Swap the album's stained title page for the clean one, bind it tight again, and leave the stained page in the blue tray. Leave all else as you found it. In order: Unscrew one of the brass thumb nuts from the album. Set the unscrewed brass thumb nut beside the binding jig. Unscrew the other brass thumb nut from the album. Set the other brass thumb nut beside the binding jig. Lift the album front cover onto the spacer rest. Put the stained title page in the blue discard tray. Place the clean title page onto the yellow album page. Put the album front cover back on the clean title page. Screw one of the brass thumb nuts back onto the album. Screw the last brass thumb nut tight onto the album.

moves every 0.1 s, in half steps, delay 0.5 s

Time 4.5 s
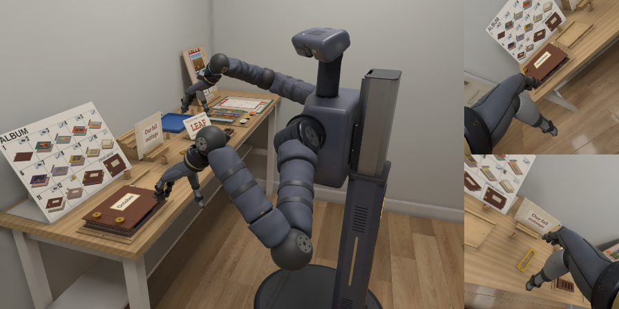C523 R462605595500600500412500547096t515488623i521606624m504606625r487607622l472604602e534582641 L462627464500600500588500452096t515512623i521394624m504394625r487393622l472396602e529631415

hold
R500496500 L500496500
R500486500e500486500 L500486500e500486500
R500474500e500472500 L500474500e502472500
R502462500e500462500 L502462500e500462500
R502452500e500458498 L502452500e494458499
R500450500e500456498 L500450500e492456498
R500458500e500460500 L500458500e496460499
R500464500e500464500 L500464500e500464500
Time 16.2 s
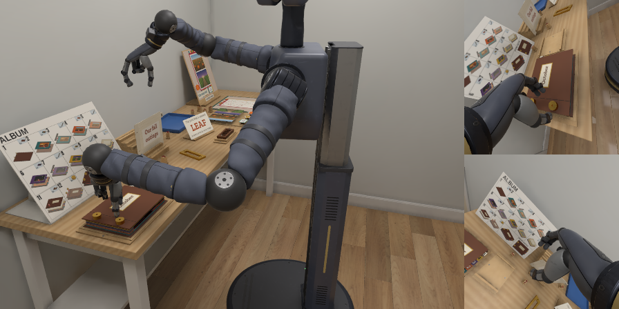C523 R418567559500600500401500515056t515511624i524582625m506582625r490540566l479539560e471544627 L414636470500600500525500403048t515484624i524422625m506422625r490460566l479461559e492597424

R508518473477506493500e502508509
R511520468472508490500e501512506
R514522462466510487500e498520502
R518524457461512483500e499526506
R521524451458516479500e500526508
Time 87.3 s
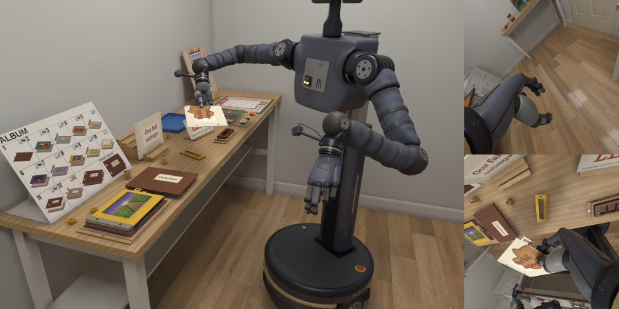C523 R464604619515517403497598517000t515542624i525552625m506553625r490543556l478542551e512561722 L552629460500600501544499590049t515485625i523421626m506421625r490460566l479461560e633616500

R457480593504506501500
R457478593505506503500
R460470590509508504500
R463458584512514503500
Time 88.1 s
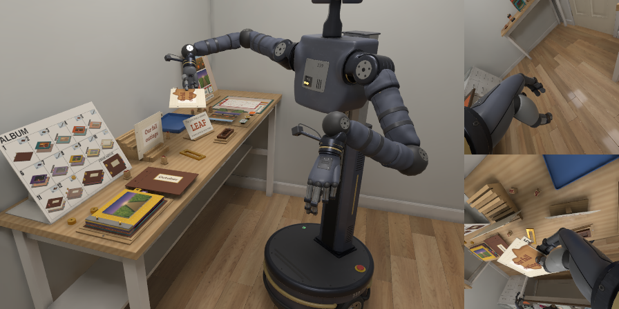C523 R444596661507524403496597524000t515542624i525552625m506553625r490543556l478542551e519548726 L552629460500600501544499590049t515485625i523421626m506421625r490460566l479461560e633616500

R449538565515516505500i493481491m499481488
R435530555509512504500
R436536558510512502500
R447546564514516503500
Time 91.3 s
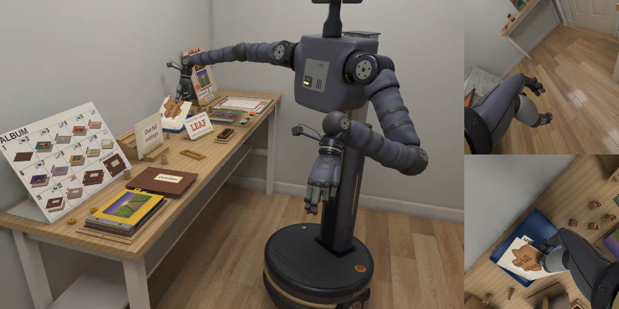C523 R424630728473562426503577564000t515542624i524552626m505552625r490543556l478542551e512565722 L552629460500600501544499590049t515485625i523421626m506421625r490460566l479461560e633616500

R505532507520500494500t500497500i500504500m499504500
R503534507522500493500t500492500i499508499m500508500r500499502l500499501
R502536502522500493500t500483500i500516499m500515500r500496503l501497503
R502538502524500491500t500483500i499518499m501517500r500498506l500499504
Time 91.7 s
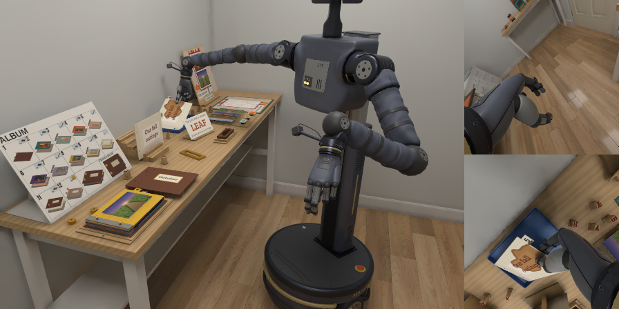C523 R425633729476563426503576565000t515539624i525554626m506553626r490543556l478542551e511568721 L552629460500600501544499590049t515485625i523421626m506421625r490460566l479461560e633616500

R503536503528500492500i499512500r500499504l500499503
R503530503530500492500r500500503l501499506
R503526505528500492500i499500500r500500502
R503522505526500491500r500500502
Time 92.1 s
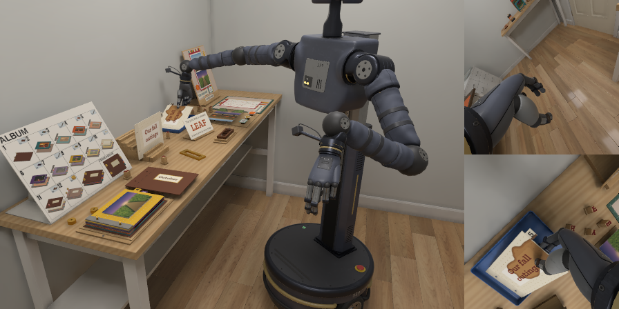C523 R426641731480575437506565576016t515531624i525563625m505562626r490541557l478541552e510570720 L552629460500600501544499590049t515485625i523421626m506421625r490460566l479461560e633616500

R503516507526502491500r500500502
R503512507522502493500r500500502
R502504509513500497500r500500502
R506498511507500497500r500500502
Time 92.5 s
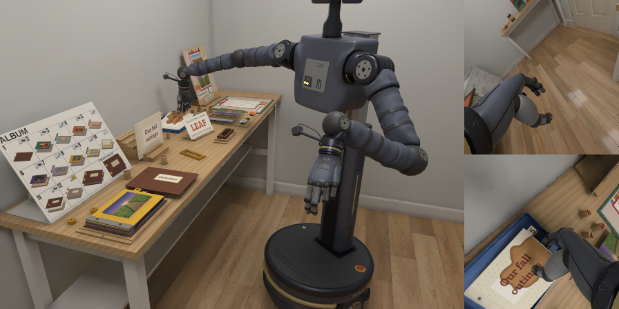C523 R427648732486588455510547588040t515519624i524575625m506574626r490540562l479539558e509573718 L552629460500600501544499590049t515485625i523421626m506421625r490460566l479461560e633616500

R506482511504500499500
R502460509
R501434504
R502422500
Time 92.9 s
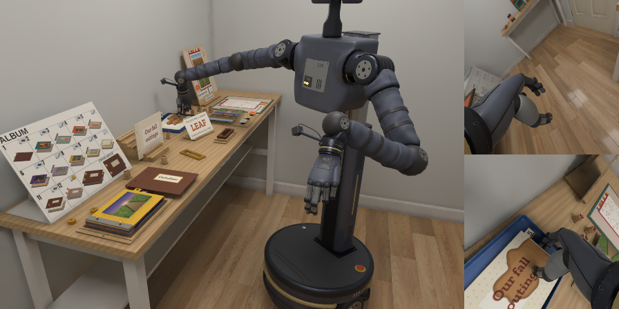C523 R427651734490595469512532594040t515519624i523575625m506574626r490540565l479539559e507576716 L552629460500600501544499590049t515485625i523421626m506421625r490460566l479461560e633616500

R502448498
R500482498
hold
hold
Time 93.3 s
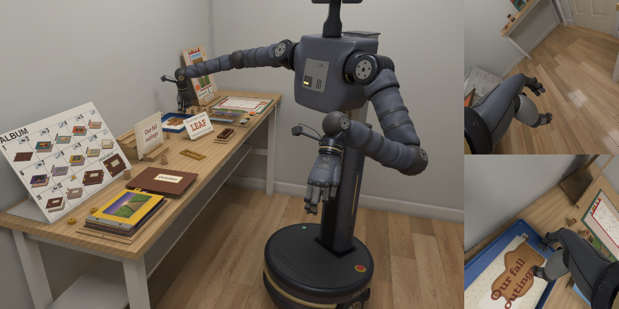C523 R428643736490595471513530595040t515519624i523574625m506574626r490540566l479539559e508571718 L552629460500600501544499590049t515485625i523421626m506421625r490460566l479461560e633616500

hold
hold
R503484484501492504500
R508468465502484509500
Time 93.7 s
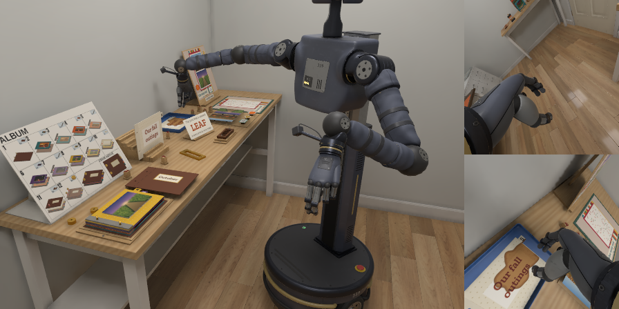C523 R428636736490595471513530594040t515519624i523574625m506574626r490540566l479539559e509568719 L552629460500600501544499590049t515485625i523421626m506421625r490460566l479461560e633616500

R514448444505474513500
R520434427504468517500
R522428419504466517500e543412518
R522428419504464517500
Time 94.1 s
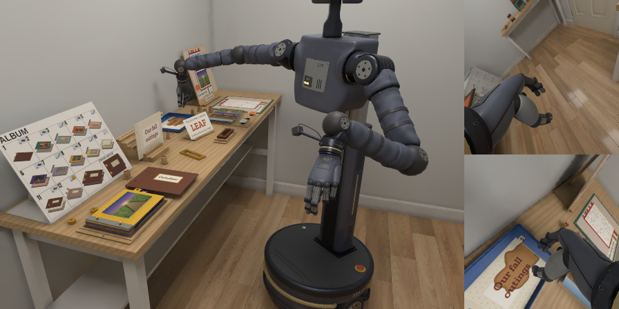C523 R428635735490595471510530595040t515519624i523574625m506574626r490540566l479539559e510566721 L552629460500600501544499590049t515485625i523421626m506421625r490460566l479461560e633616500

R519430420506464518500
R519430420506464518500
R517432420504464519500
R520438418502462519500
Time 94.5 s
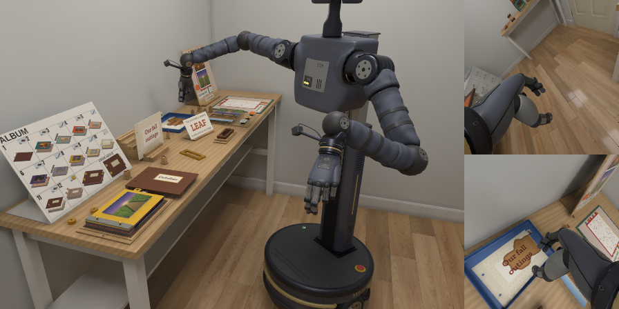C523 R432622720485595472485526596040t515519624i523574625m506574626r490540566l479539559e519547725 L552629460500600501544499590049t515485625i523421626m506421625r490460566l479461560e633616500

R521458411498460520500
R523478405493456521500
R523494403491454523500
R524500401489454524500
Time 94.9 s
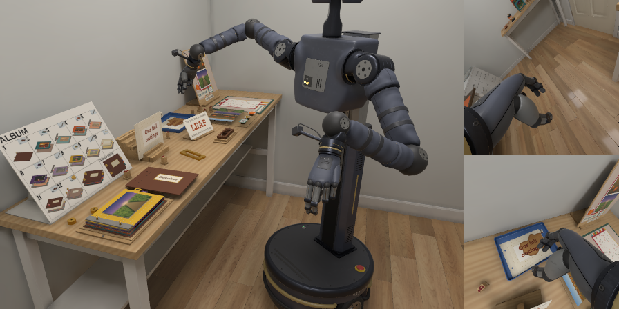C523 R436607702479594472457517589040t515519624i523574625m506574626r490540566l479539559e527535727 L552629460500600501544499590049t515485625i523421626m506421625r490460566l479461560e633616500

R522502398485454521500
R522502398482452519500
R522502400480452516500
R522500400479454514500
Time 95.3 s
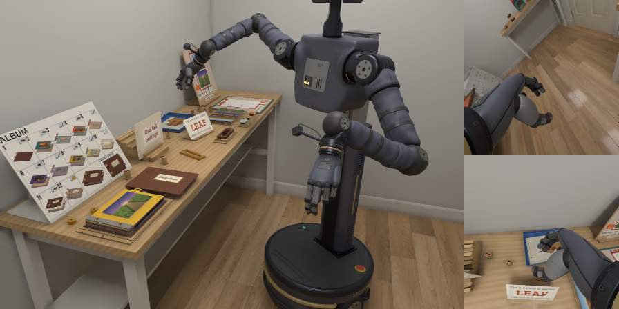C523 R440601681475589462429510569040t515519624i523574625m506574626r490540566l479539559e533531728 L552629460500600501544499590049t515485625i523421626m506421625r490460566l479461560e633616500

R520496400476454509500
R519490404474456505500
R513488423479464502500
R508490442485472501500
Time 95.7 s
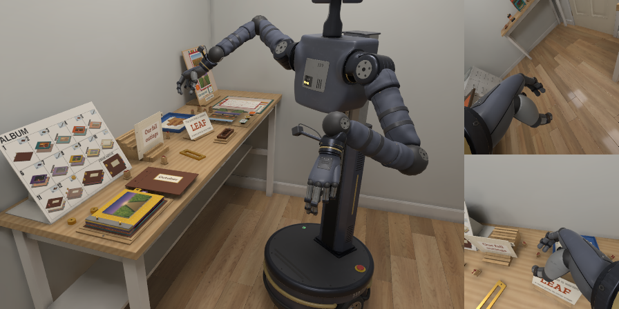C523 R446601658480579443408504539040t515519624i523574625m506574626r490540566l479539559e533535729 L552629460500600501544499590049t515485625i523421626m506421625r490460566l479461560e633616500

R509492451488476499500
R508492453488478499500e469500483
R506492452486480499500
R507490450486478499500
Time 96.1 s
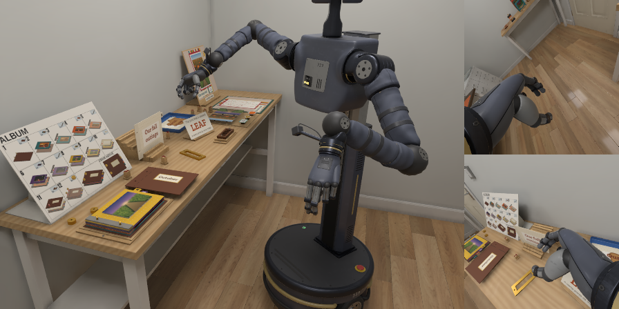C523 R450598637497567426400504507040t515519624i523574625m506574626r490540566l479539559e526539728 L552629460500600501544499590049t515485625i523421626m506421625r490460566l479461560e633616500

R509490447486476499500
R512490445485474501500
R511492449487476501500
R507492457492482500500
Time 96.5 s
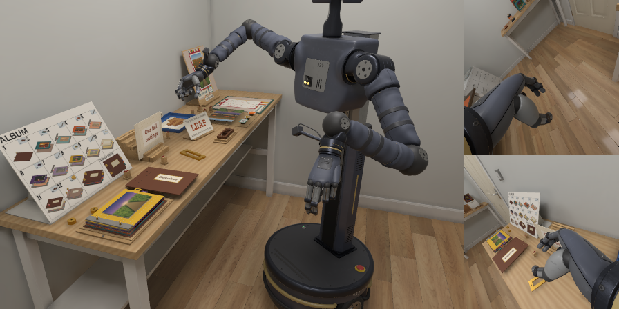C523 R452596626511560421401504490040t515519624i523574625m506574626r490540566l479539559e520541725 L552629460500600501544499590049t515485625i523421626m506421625r490460566l479461560e633616500

R504494474494488499500
R503498488
hold
R502500498500500502500
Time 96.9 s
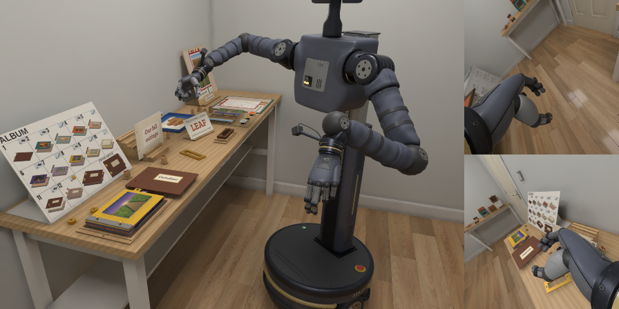C523 R455594615526552418404502471040t515519624i523574625m506574626r490540566l479539559e514557724 L552629460500600501544499590049t515485625i523421626m506421625r490460566l479461560e633616500

hold
hold
hold
B501500501
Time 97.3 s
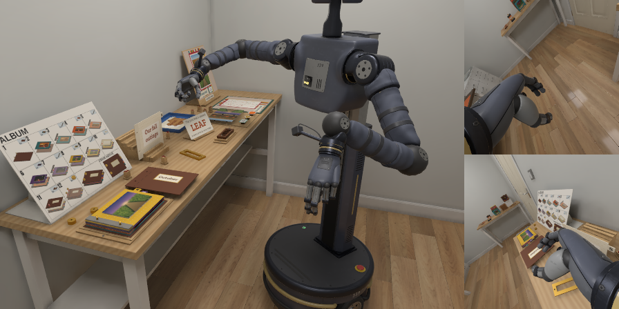C523 R456593611530549418406502466040t515519624i523574625m506574626r490540566l479539559e512561722 L552629460500600501544499590049t515485625i523421626m506421625r490460566l479461560e633616500

B505500505
B513500513
B522500523
R495502493500498498500 L497504495 B530501532
B538501541
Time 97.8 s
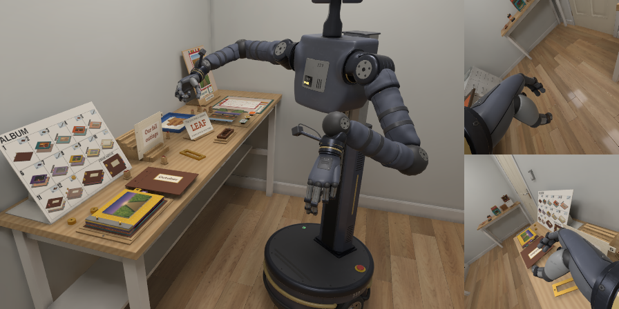C523 R456593611530549418406501466040t515519624i523574625m506574626r490540566l479539559e512561722 L552629460500600501544499590049t515485625i523421626m506421625r490460566l479461560e633616500

L501502496 B545502547
B552503554
L500502498 B557503560
R499502494 B561503563
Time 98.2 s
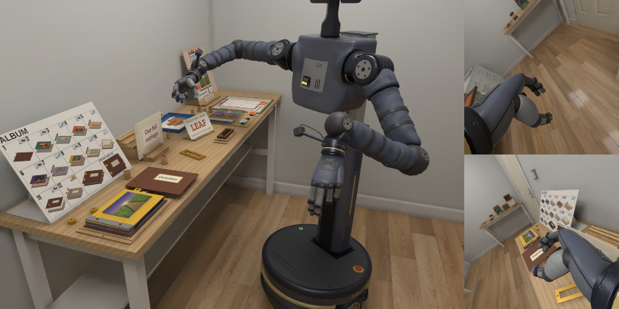C523 R451593600534549420408501461040t515519624i523574625m506574626r490540566l479539559e498561711 L554629454500600500540500592049t515485625i523421626m506421625r490460566l479461560e633616498

B565504567
B568505571
L502502498 B569505572
B569505570
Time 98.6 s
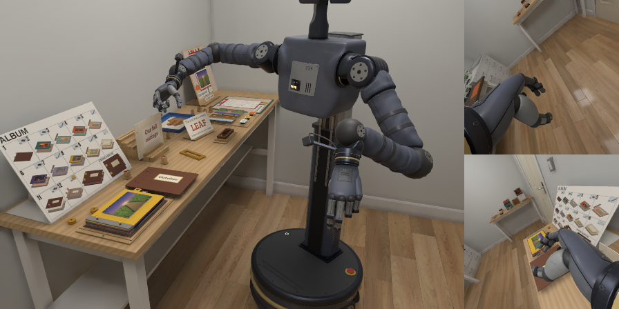C523 R438593565547549427415501447040t515519624i523574625m506574626r490540566l479539559e465561680 L563629437500600500525500597049t515485625i523421626m506421625r490460566l479461560e634616492

B568505569
B566504568
B563504565
B559504561
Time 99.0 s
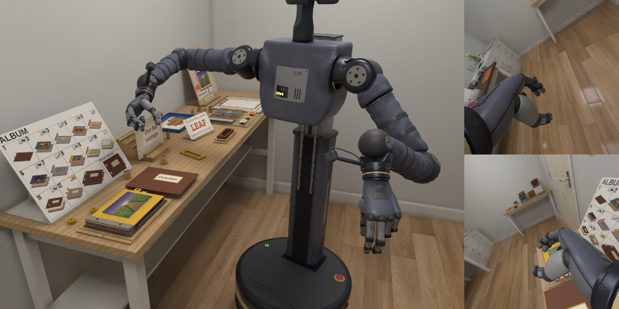C523 R429593513561549438428501430040t515519624i523574625m506574626r490540566l479539559e431562631 L578629415500600501504499600049t515485625i523421626m506421625r490460566l479461560e636616484

B554503556
B548503549
L500498502 B541502543
B534502534
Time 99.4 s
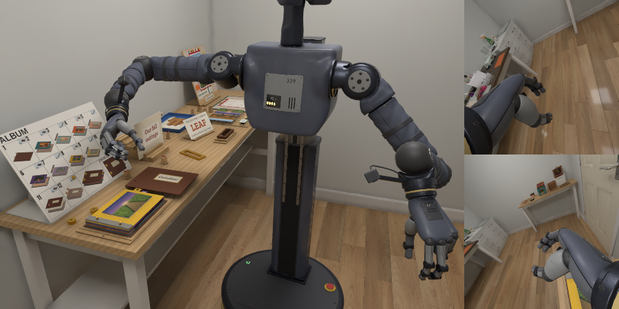C523 R431593460573549453445502417040t515519624i523574625m506574626r490540566l479539559e408562576 L597629396500600501483499598049t515485625i523421626m506421625r490460566l479461560e640616476

R499498506 B526501525
B517501517
R496498507 L497496503 B508501509
R498496508 L497496503 B502501502
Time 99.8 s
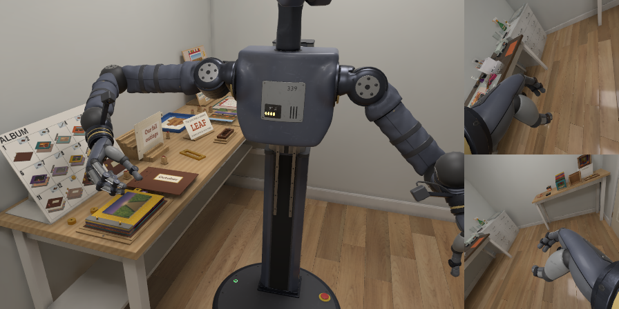C523 R441594419580549466460502408040t515519624i523574625m506574626r490540566l479539559e399562533 L616630384500600501466499594049t515485625i523421626m506421625r490460566l479461560e644616471

B499501495
B498501489
B498501482
B498501475
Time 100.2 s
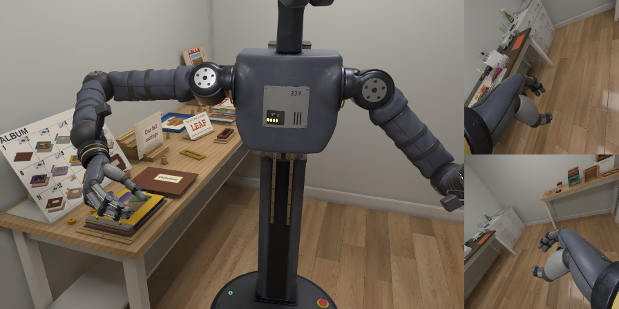C523 R446594403582549471466502406040t515519624i523574625m506574626r490540566l479539559e397561518 L624630380500600501460499592049t515485625i523421626m506421625r490460566l479461560e645616468

B497501467
R498500502 L498498502 B497501461
R497500503500502500500 L498498502 B496501455
B496501450
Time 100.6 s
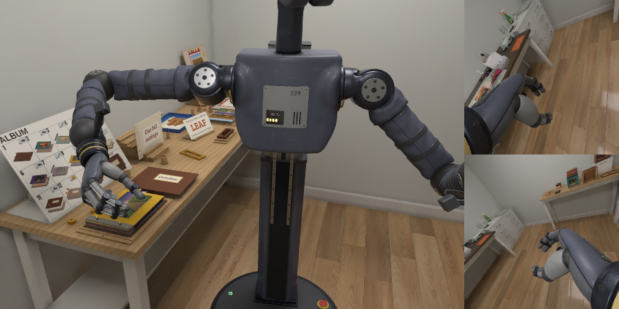C523 R443593407581549469464501407040t515519624i523574625m506574626r490540566l479539559e397561524 L620629378500600501462499593049t515485625i523421626m506421625r490460566l479461560e643616465

B495501445
L500500500 B495501440
B495501435
B494501431
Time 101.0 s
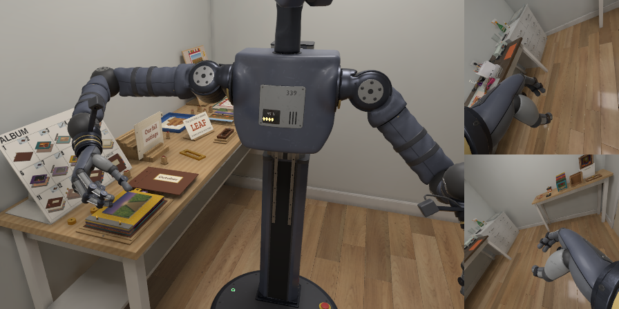C523 R432593419577549460454501411040t515519624i523574625m506574626r490540566l479539559e399561542 L604629371500600501472499596049t515485625i523421626m506421625r490460566l479461560e636616454

R500500502 L498500500 B494501427
B494502425
B494502422
B493502420
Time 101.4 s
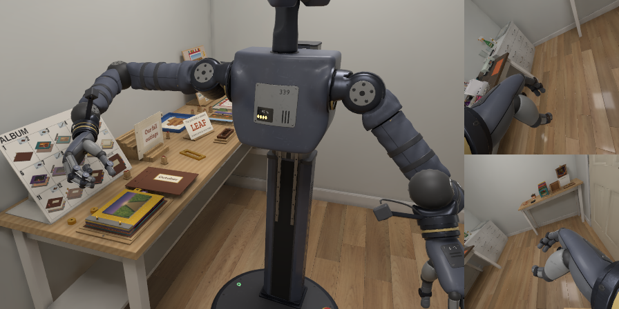C523 R416593442569549447438502421040t515519624i523574625m506574626r490540566l479539559e407561569 L577629364500600501490499599049t515485625i523421626m506421625r490460566l479461560e623616439

B493502419
B494502419
B494502418
B494502417
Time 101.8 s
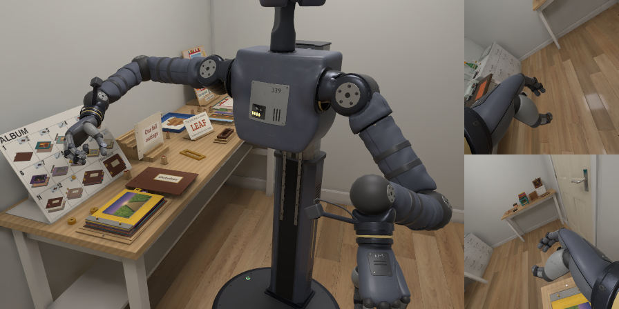C523 R403593474555549433422502438040t515519624i523574625m506574626r490540566l479539559e423560602 L542629362500600501513499599049t515485625i523421626m506421625r490460566l479461560e603616425

B494502418
B494502420
B494502421
B494502424
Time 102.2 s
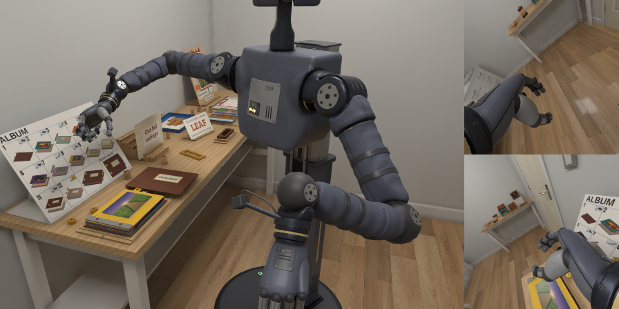C523 R397593513536549421409502459040t515519624i523574625m506574626r490540566l479539559e448560631 L503629369500600501537499593049t515485625i523421626m506421625r490460566l479461560e578616415

B494502427
B495502430
B496502434
B496502437
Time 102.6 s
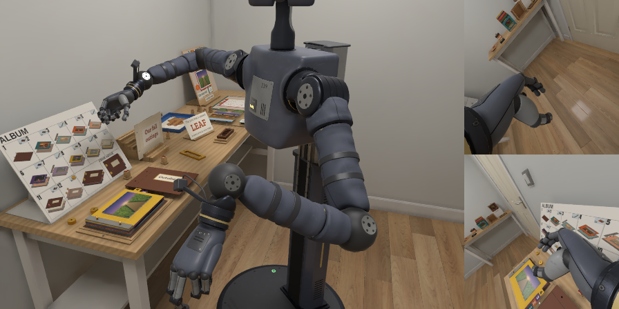C523 R401593552515549414401502483040t515519624i523574625m506574626r490540566l479539559e480560653 L468629386500600501559499580049t515485625i523421626m506421625r490460566l479461560e551616411

B496502441
B497502447
R500498498 L502498498 B498502453
B498502457
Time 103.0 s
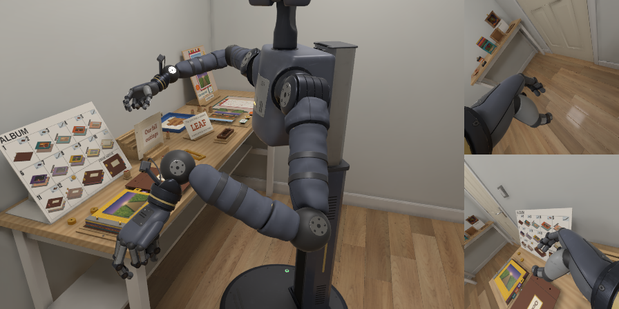C523 R412593584496549413400501505040t515519624i523574625m506574626r490540566l479539559e511560665 L441629408501600501576499565049t515485625i523421626m506421625r490460566l479461560e529616414

B498503462
B499503469
R500500500 L500500498 B500503477
B500503483
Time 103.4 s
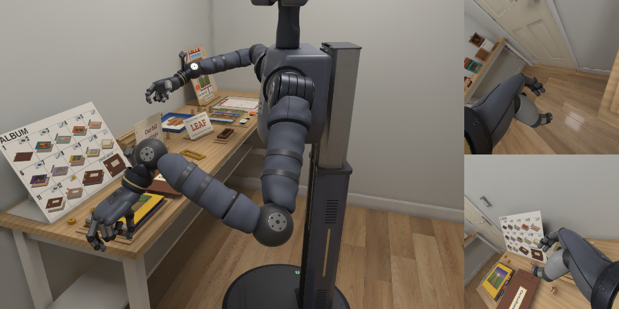C523 R426593607481549415403501522040t515519624i523574625m506574626r490540566l479539559e536561670 L424629428501600500586499551049t515485625i523421626m506421625r490460566l479461560e512616419

R497500497 L501502496 B500503489
R498500498
hold
hold
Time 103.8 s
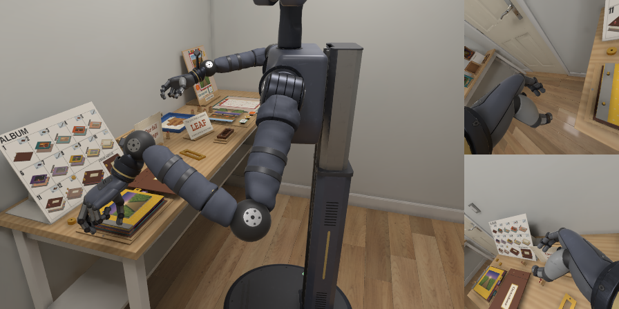C523 R436593619472549417405501532040t515519624i523574625m506574626r490540566l479539559e550561671 L416629442501600500591499542049t515485625i523421626m506421625r490460566l479461560e503616423

B500500500
R498500502
R489500502502498502500
R476500505503496505500
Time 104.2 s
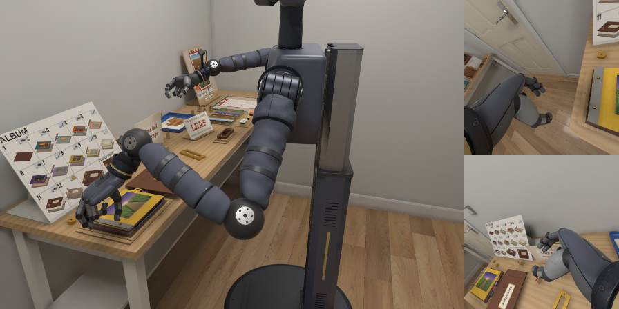C523 R438593622470549418406501535040t515519624i523574625m506574626r490540566l479539559e552561671 L414629445501600500592499540049t515485625i523421626m506421625r490460566l479461560e502616423

R463504510505494505500e468550497
R451506518505494505500e459568493
R447514525505496505500e454582486
R448522532e451584479
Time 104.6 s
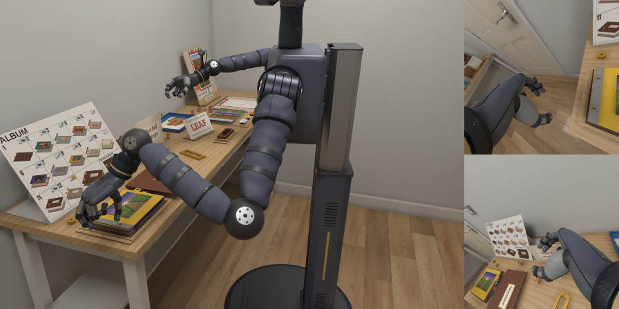C523 R437593622470549418406501535040t515519624i523574625m506574626r490540566l479539559e552562671 L414629445501600500592499540049t515485625i523421626m506421625r490460566l479461560e502616423

R454534535500502500500e457586472
R461542537498506498500e462582467
R472546535495506495500e470572467
R482544527495504495500e478556471
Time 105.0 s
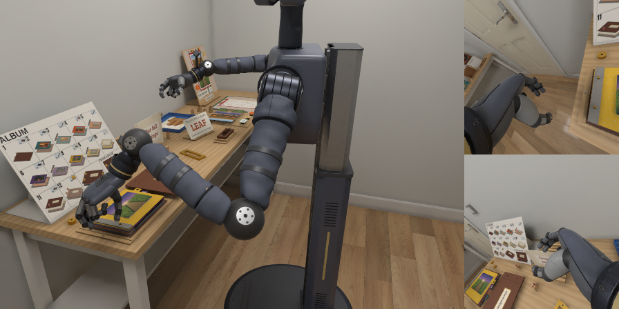C523 R429594625472551419405497530040t515519624i523574625m506574626r490540566l479539559e543576669 L414629445501600500592499540049t515485625i523421626m506421625r490460566l479461560e502616423

R488534518495504495500e485540476
R494520509e493520486
Re499506496
hold
